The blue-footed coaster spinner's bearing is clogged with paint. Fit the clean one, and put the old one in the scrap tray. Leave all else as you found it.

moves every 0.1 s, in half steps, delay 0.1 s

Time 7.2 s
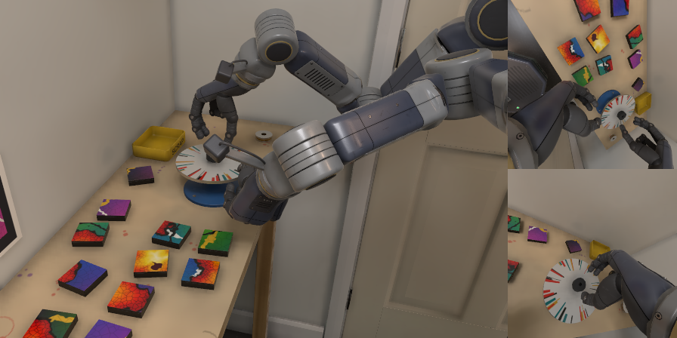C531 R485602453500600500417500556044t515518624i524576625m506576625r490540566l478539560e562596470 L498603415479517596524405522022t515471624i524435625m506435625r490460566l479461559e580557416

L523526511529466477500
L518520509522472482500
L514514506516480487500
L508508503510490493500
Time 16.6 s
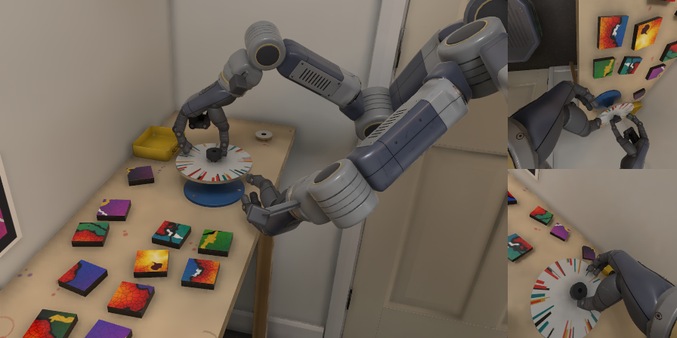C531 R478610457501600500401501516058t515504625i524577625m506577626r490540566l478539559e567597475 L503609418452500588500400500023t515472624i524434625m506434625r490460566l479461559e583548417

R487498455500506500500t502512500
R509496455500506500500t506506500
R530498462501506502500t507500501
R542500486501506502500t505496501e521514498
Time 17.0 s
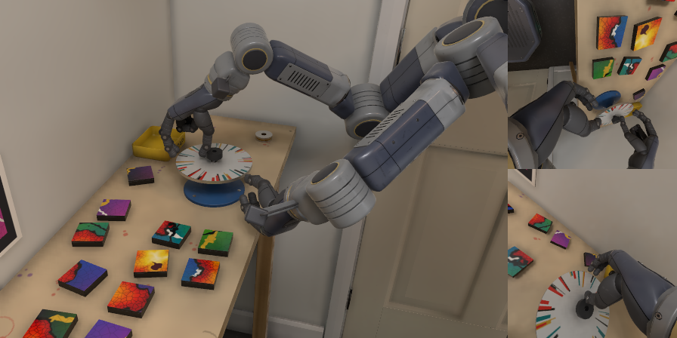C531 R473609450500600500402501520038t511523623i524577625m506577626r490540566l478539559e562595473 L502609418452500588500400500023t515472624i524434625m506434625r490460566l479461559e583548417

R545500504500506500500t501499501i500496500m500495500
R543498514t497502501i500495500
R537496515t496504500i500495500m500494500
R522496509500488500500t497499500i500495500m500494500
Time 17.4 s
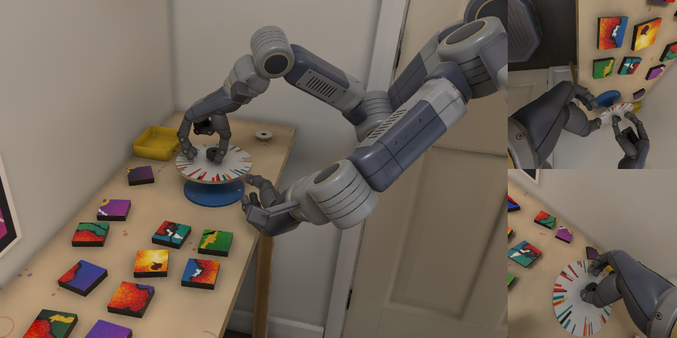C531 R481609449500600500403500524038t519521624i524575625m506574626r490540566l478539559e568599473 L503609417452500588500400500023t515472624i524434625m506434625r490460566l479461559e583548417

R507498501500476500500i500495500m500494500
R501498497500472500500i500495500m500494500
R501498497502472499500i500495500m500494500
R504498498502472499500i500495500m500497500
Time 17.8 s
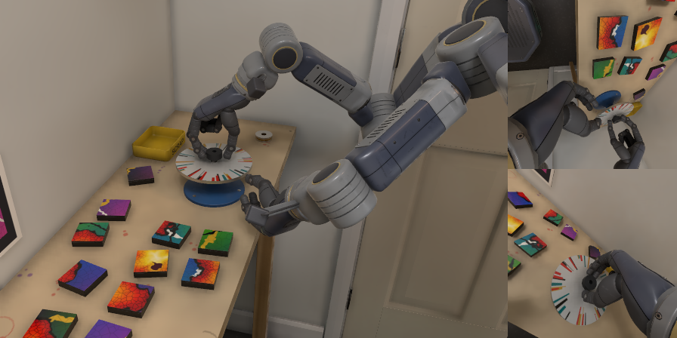C531 R485609451500600500401500513031t515521625i524568625m506567626r490540566l478539559e571600474 L503609418452500588500400500023t515472624i524434625m506434625r490460566l479461559e583548417

R503498496500470500500i500494500m500500499
R504498498500470500500t500506499i499498499m500496498
R504496498500472500500t501512498i499496498m500493497r500500498l501500498
R504494498500472500500t501517496i498493497m499491497r500500497
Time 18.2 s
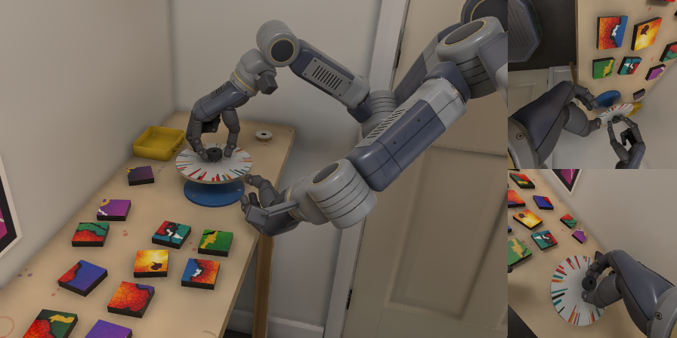C531 R485609451500600500400500490029t515520625i525564626m506565626r490540566l478539559e572599476 L503609418452500588500400500023t515472624i524434625m506434625r490460566l479461559e583548417

R504494498500474500500t501516496i499492497m499491496l501500497
R502496499500484500500t501516496i499491497m500490496r500500497
Ri499491498r500500497l500500498
Rm500491497l500500498
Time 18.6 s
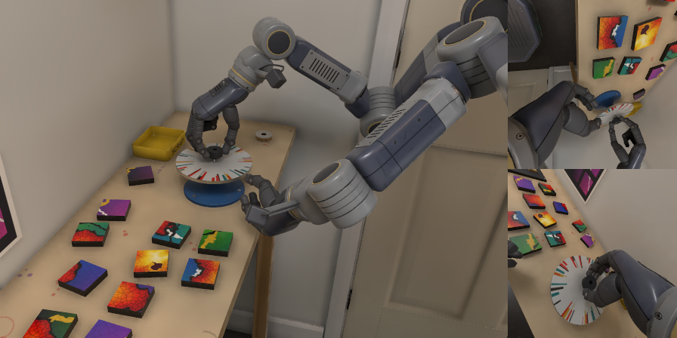C531 R485608451500600500404500471023t515525624i524564625m506563625r490540563l479540557e571598478 L503609418452500588500400500023t515472624i524434625m506434625r490460566l479461559e583548417

Rr500500497l500500498
R504496498 L500500500
R504482500r500501497l500501498e495490512 L495508512
R506470508500504500500 L487518527
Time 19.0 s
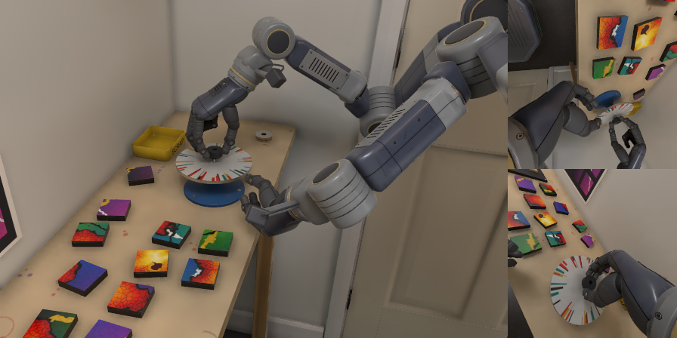C531 R485608451500600500405500470023t515525624i524564625m506563625r490540559l479540554e571598478 L503609418452500588500400500023t515472624i524434625m506434625r490460566l479461559e583548417

R512476528500512500500 L480524541
R517492547500520500500r500501498l500501498 L477526547
R524504566500528500500 L475516548
R529508580500534500500 L476506546
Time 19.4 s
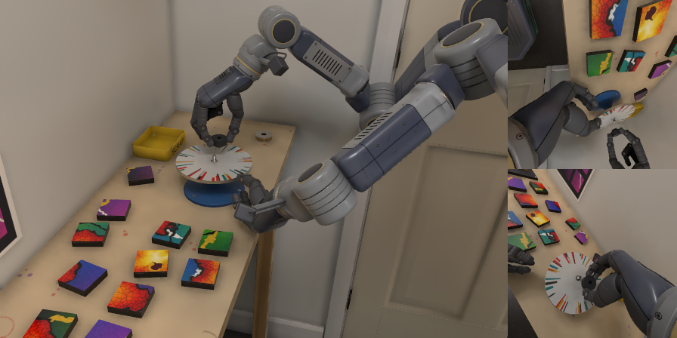C531 R487604457500600500402500479023t515525624i524563625m506562625r490541557l478541552e573597481 L498614426452500588500400500023t515472624i524434625m506434625r490460566l479461559e582549417

R532510587500536500500r499502499 L476500546
R533518584500536500500 L477498543t500496500i500504500m500504500
R525546563500528500500 L480498537i500505500m500505500
R516572541502518499500 L485498528t500496500i500505500m500505500
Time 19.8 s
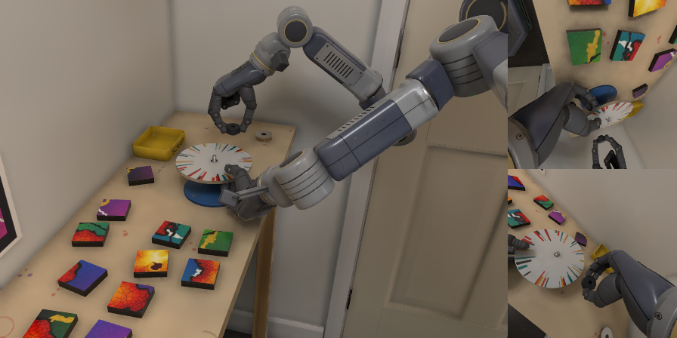C531 R494607476500600499400500505023t515525624i524563625m506562625r490543556l478541551e582602479 L492615437452500588500400500021t515471624i524435625m506435625r490460566l479461559e580548418

R507576519e538522472 L492498515t500496500i500505500m500505500
R504564503502502499500e527516478 Li500505500m500505500
R501546497e518512482 Lt500497500i500505500m500505500
R501530497t501512497i499494498m500494497 Lt500496500i500506500m500505500
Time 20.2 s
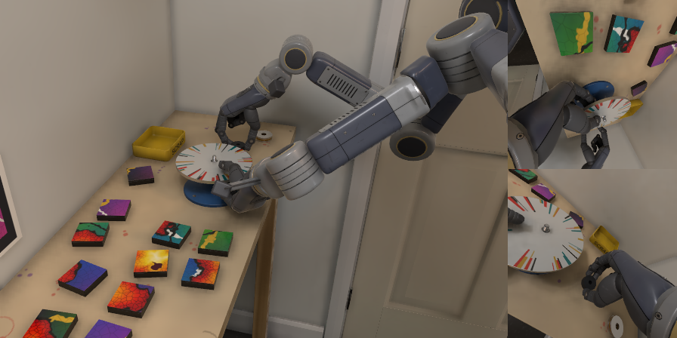C531 R495622482500600500401500514023t515525624i524563625m506562625r490543556l478541551e590607473 L490615441452500588500400500009t515466624i524442626m506442626r490460566l479461559e579547418

R502514499t500504499i500498499m500498499 L501498497i500506500m500503500
R501504497t500499500i500501500m500501500 Lt500496500i500500499m500500499
Rt500498500i500502500m500502500 Lt501491497i499506497m500506497
Rt500497500i500504500m500503500 Lt503472487i496515493m499515492r500499498l500500498
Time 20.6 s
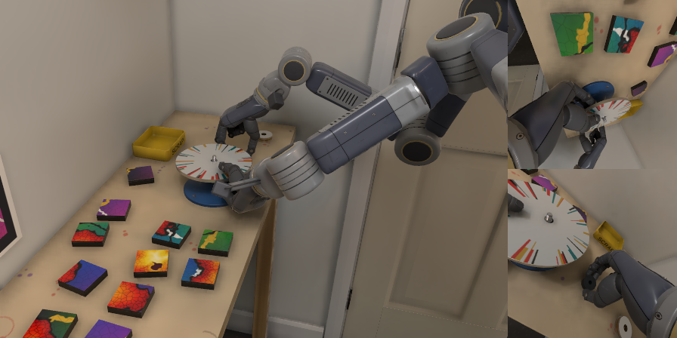C531 R495627482500600500401500514025t515523624i525564625m506563625r490543556l478541551e591608471 L490615441452500588500400500004t515464625i524446626m506445626r490460566l479461559e579547418

Rt500496500i500504500m500504500 Lt506458474i494525488m498524486r500500497l501500497
Rt500493500i500510500m500512500r500498504l500499504 Lt507455469i493526486m496525484
Rt500496500i499509500r500499504l500499503 Lt507455469i493527485r500500497l501499497
Rm500507500r500498507l501498505 Lt508455469m497525484r500500497
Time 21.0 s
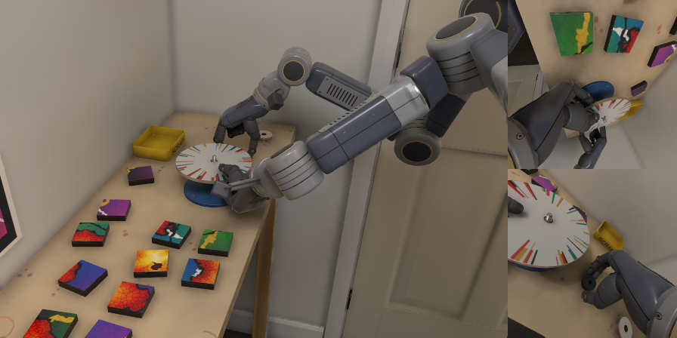C531 R495627482500600500401500514032t515520624i525568625m506567625r490543556l478541551e591608471 L490615441452500588500400500000t515461624i523446625m507446625r490460564l479461557e579547418

Rr500500504l500500503 L504496498l500500498
Rr500500504l500500503 L503496496r500500497l500500498
Rr500500502l500500503 L503496496
Rr500500502l501500502 Lr500499497l500499498
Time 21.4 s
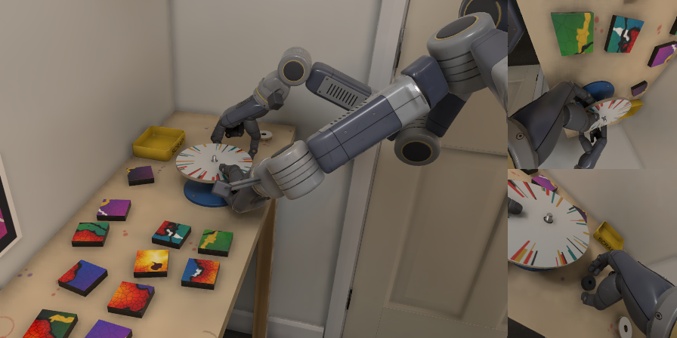C531 R495627482500600500401500514044t515517624i524576625m506576625r490541563l478540557e591608471 L490615441452500588500400500000t515461623i524447625m507446625r490460560l479460554e580547418

hold
Rr500500501l501500501
Rt500495500i500505500m500506500r500499501 L503494496505500502500r500499499l500499499
Rl500499501 L503490496509500504500
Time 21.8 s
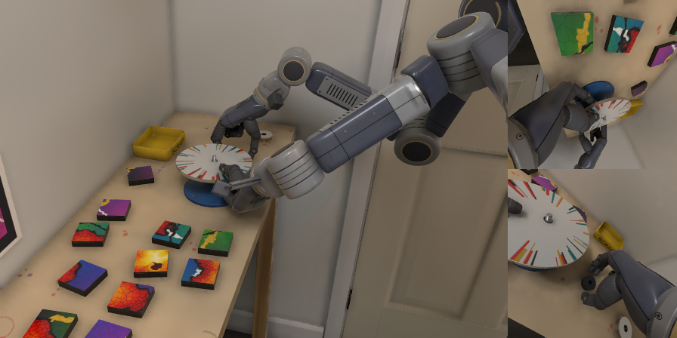C531 R495627482500600500401500514044t515517624i524576625m506576625r490541565l479540559e591608471 L490615441452500588500400500000t515461623i524447625m507446625r490459558l478459552e580547418

Rm500504500r500499501 L502480495510500506500
Rm500501500 L503466496r499499499l500499499
L503454492
L504450489
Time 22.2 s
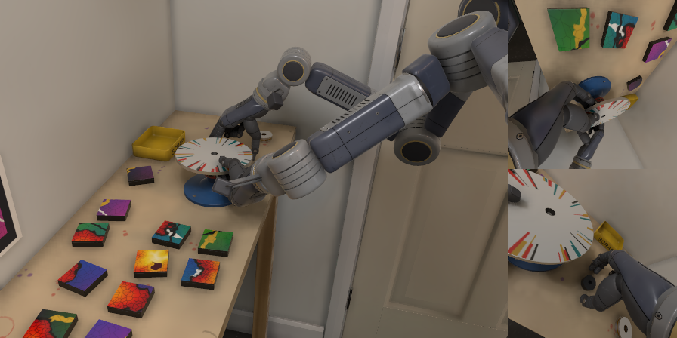C531 R495627482500600500401500514054t515512624i524581625m506581625r490540566l478539560e591608471 L490610441452495588502400495000t515461624i524447625m506447625r490458557l478458551e580546418

R504488498 L504460476
R502468499 L501478453
R501444497 L499492427
R500424496 L500498411e458522496
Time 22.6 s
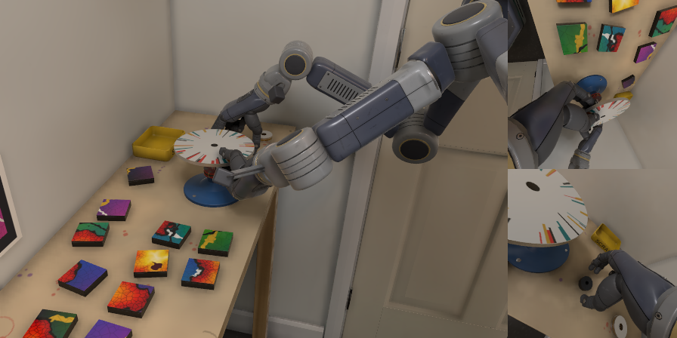C531 R496622482500600500401500514054t515512624i524581625m506581625r490540566l478539560e590607472 L491603433452495588502400495000t515461624i524447625m506447625r489458556l478458551e580543418

R495418480 L503498403e450526494
R488430454 L502498401e444532490
R479454430 L502498405
R472480413 L503498411
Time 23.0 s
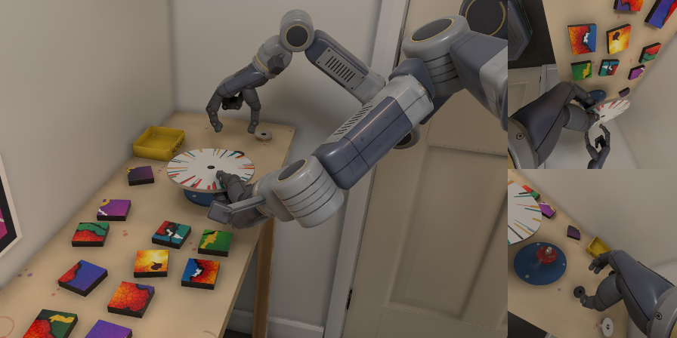C531 R493607476500600500401500514054t515512624i524581625m506581625r490540566l478539560e582602479 L491603412452495588502400495000t515461624i524447625m506447625r489458556l478458551e570548417

R472496409500502500500 L501498426
R474502412e462490487 L501498444
R477500427 L501498466
R483498448 L503498487
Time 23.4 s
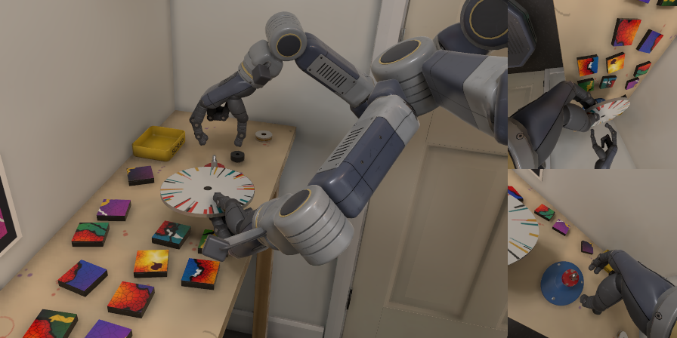C531 R488606458501600500401501515054t515512624i524581625m506581625r490540566l478539560e573600477 L491603399452495588502400495000t515461624i524447625m506447625r489458556l478458551e560555413

R493500468
R499500485
L502498499
R502498499
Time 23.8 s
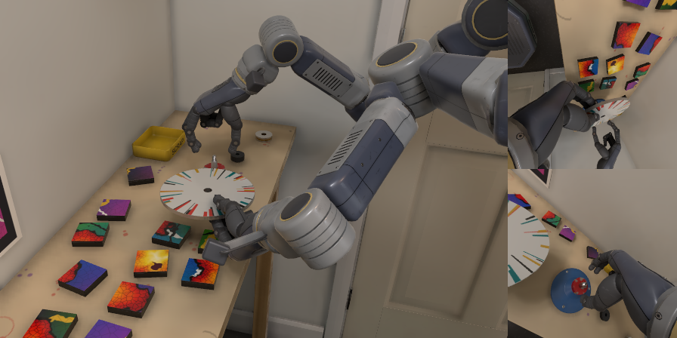C531 R485606451500600500401500515054t515512624i524581625m506581625r490540566l478539560e569598475 L491603397452495588503400495000t515461624i524447625m506447625r489458556l478458551e558556413

hold
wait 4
R502514499
R502532499
R502540499
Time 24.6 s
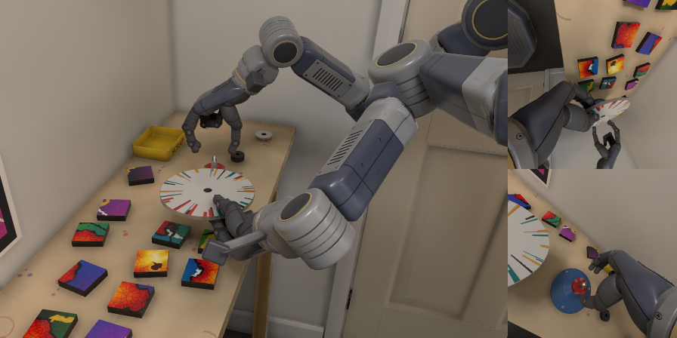C531 R485607451500600500401500515054t515512624i524581625m506581625r490540566l478539560e570599475 L491603397452495588503400495000t515461624i524447625m506447625r489458556l478458551e558556413

R502540499t500505500i500496500m500496500 L502498499
R504538498t500506500i500495500m500495500
R503532496i500495500m500495500
R502518499t500504500i500495500m500495500
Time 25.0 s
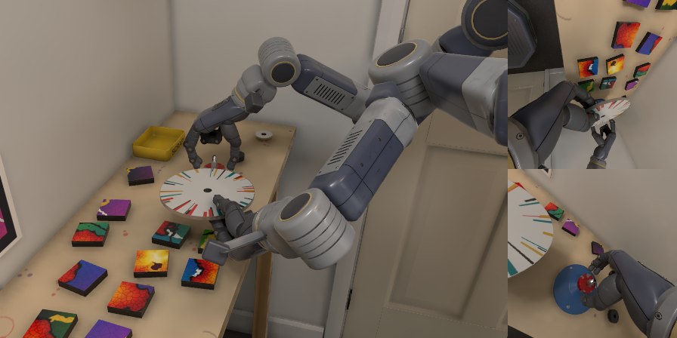C531 R485616451500600500401500515048t515515624i524578625m506578625r490540566l478539560e575602472 L491603397452495588503400495000t515461624i524447625m506447625r489458556l478458551e558556413

R502504499t500503500i500495500m500495500
Rt500503500i500495500m500495500
Rt500504500i500495500m500495500
Rt500499500i500499500m500498500
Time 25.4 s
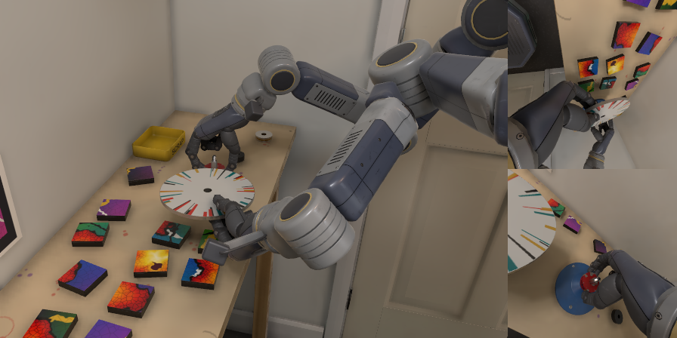C531 R485619451500600500401500515038t515519624i524572625m506572625r490540566l478539560e576603471 L491603397452495588503400495000t515461624i524447625m506447625r489458556l478458551e558556413

Rt501513498i499494499m500494498r500500499l501500499
Rt502527493i499487497m499488496r500500497l501500497
Rt504538487i498482495m499483493
Rt504536487r500500497l501500497
Rt504537487i497479494m500481493r500500497l501501497 Lt509454468i493526486r500499499
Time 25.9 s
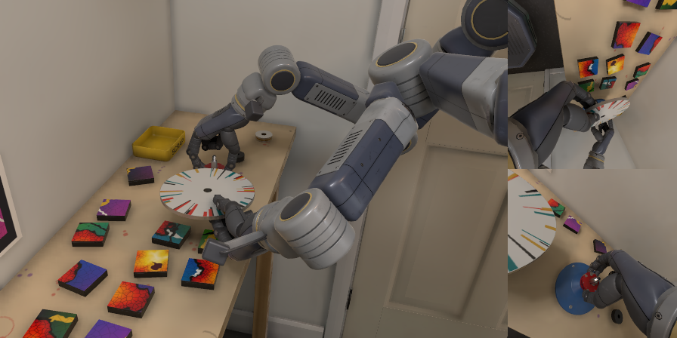C531 R485619451500600500401500515033t514522624i524571625m506570625r490540563l479539557e576603471 L491603397452495588503400495000t515461624i524447625m506447625r489458556l478458551e558556413

R501496497
R501486497r500500497l500500498
R501474497t505537486i498480494r500501497l500500498
R501454497
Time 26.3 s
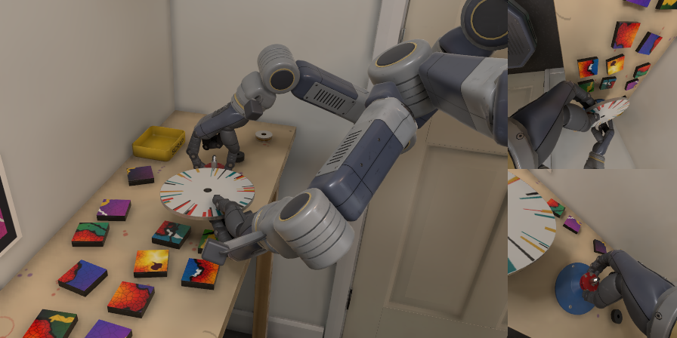C531 R485618451501600500401501515033t514522624i523570626m507570625r490540560l479540554e576603471 L490603397452495588502400495000t515461624i524447626m506447625r490457556l478458551e558556413

R502440499e471478519
R499438503501504502500r500501498l500501498e466472521
R494436510501510502500
R482464522499520498500
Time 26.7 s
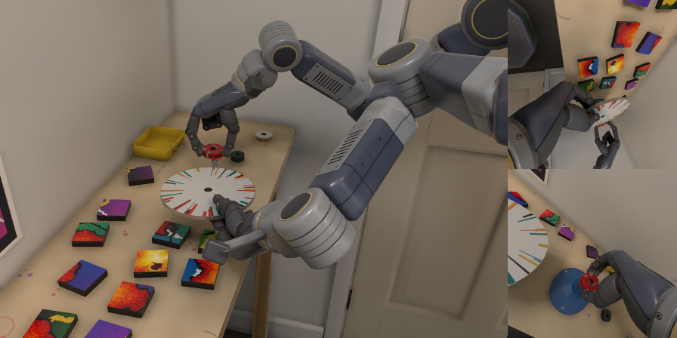C531 R484608451499600500401499516033t515522624i524570626m507570625r490541558l479540552e570599475 L491603397452494588503400495000t515461624i524447626m506447625r490457556l478458551e559556413

R469498536499528498500r499501499l500501499 L499500498
R463510543500534500500
R462506546500538500500
R464502545500538500500
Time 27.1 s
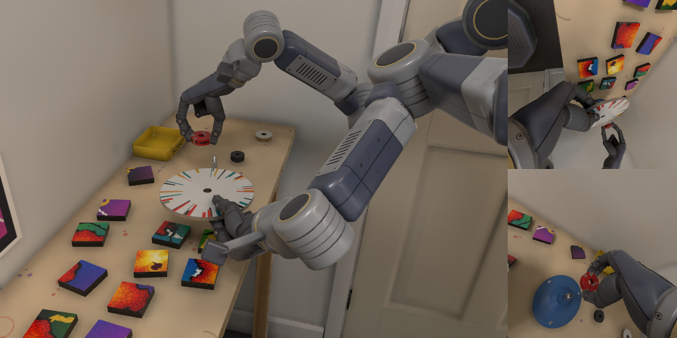C531 R477605460500600499408500539033t515522624i524570626m507570625r490542556l478541551e564595476 L490603397452495588502400495000t515461624i524447626m506447625r490457556l478458551e558556413

R465500547501536502500
R462500546503536501500
R462502546502538499500
R462502546500538500500
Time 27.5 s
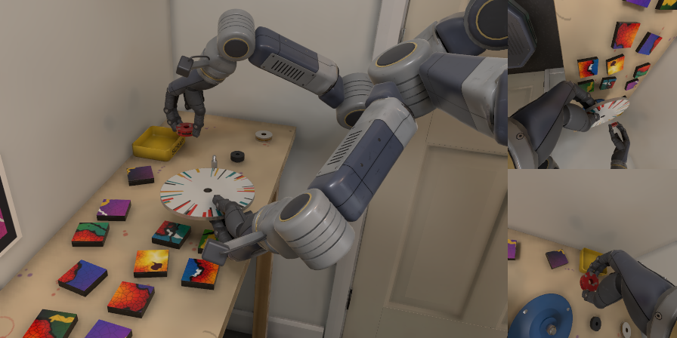C531 R468605471500600500422500563033t515522624i524570626m507570625r490542556l478542551e557590475 L490603397452495588503400495000t515461624i524447626m506447625r490457556l478458551e558556413

R462500546501536502500
R462500546501536502500
R462504546501536502500
R461518547501528502500
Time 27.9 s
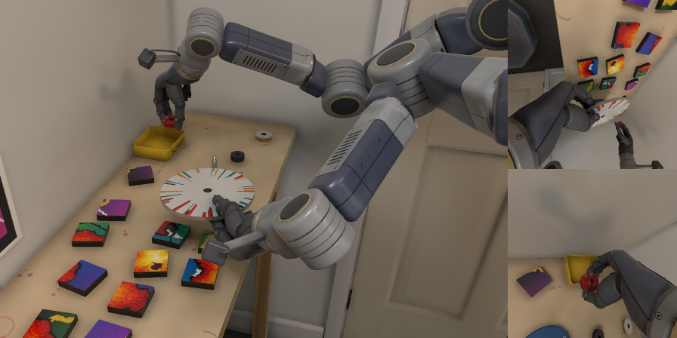C531 R461606480500600499441501580033t515522624i524570626m507570625r490542556l478542551e549583473 L490603397452495588503400495000t515461624i524447626m506447625r490457556l478458551e558556413

R460534549503520501500
R469538540
R479530526500502500500
R493516513
